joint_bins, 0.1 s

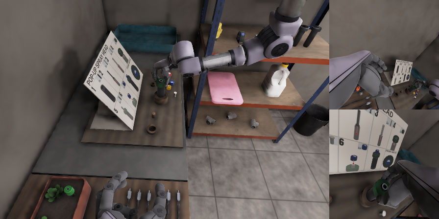R joints -14 9 88 -25 -53 65, 365 -401 987, 0 2 -100, 64 -76 -1, 43, tips 13 17 124, 23 75 125, 5 75 125, -12 42 56, -28 40 52. L joints -3 32 109 93 -63 11, 431 192 1230, -24 -88 -42, -97 26 0, 52, tips 15 -14 125, 23 -80 126, 5 -81 125, -11 -40 66, -27 -37 60. Torso joints 777. Base. Camera 409 322 1563, -7 -68 -73, -100 5 4

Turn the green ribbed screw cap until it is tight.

140 123 117 121 101 163 75 128 128 128 128 128 128 128 128 128 128 128 128 128 128 128 128 128 128 128 128 128 138 128 128 128 128 128 128 128 128 128 128 128 128 128 128 128 128 128 128 128
